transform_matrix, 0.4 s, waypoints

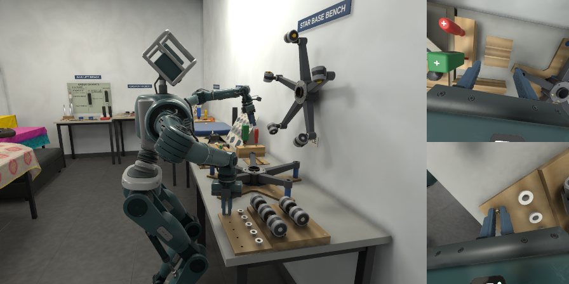R 253 -337 19, 0 0 -100, 95 -32 0, 10. L 569 320 250, 27 -1 -96, -5 -100 0, 66. Base. Camera 53 -1190 500, 17 96 -23, 99 -17 0
right matrix: 0.323 0.946 0.002 0.253 0.946 -0.323 -0.003 -0.337 -0.002 0.003 -1.000 0.019; gripper: 0.010
left matrix: 0.961 -0.046 0.274 0.569 -0.044 -0.999 -0.013 0.320 0.274 0.001 -0.962 0.250; gripper: 0.066
base: 0.000 0.000 0.000

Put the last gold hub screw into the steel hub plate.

right matrix: 0.323 0.946 0.003 0.253 0.946 -0.323 -0.002 -0.337 -0.001 0.004 -1.000 0.026; gripper: 0.000
